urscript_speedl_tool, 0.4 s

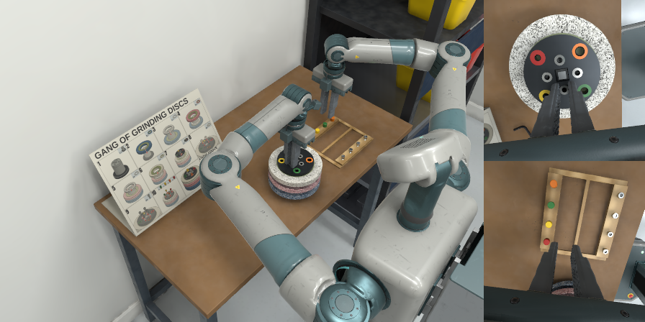R 274 1127 1272, 0 100 0, 72 0 -70, 22. L 136 1150 1063, 0 100 0, 72 0 -70, 14. Base. Camera 1275, -1 73 68, 100 2 0

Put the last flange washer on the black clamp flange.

speedl(in_tool([0.000, 0.000, 0.000, 0.00, 0.00, 0.00]), a=5) # right
rq_move(212) # right
speedl(in_tool([0.000, -0.001, 0.005, 0.00, 0.00, 0.00]), a=5) # left
rq_move(255) # left
set_base([0.000, 0.000, 0.000])
